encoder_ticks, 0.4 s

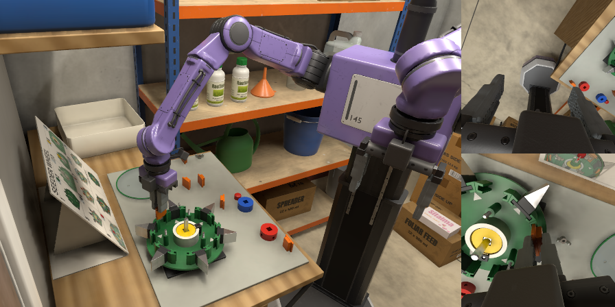R joints 122 29 4 79 -13 -51 5, 549 -408 119, 0 0 -100, 9 -100 0, 13. L joints 156 -2 18 83 20 -87 44, 525 124 422, 0 0 -100, 0 -100 0, 94. Torso joints 829. Base. Camera 1067 184 770, -70 -49 -52, -61 79 7
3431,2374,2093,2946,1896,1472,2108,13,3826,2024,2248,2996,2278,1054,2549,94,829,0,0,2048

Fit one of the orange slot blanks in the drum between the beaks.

3394,2372,2100,2929,1892,1495,2100,0,3826,2023,2248,2996,2278,1054,2549,94,829,0,0,2048
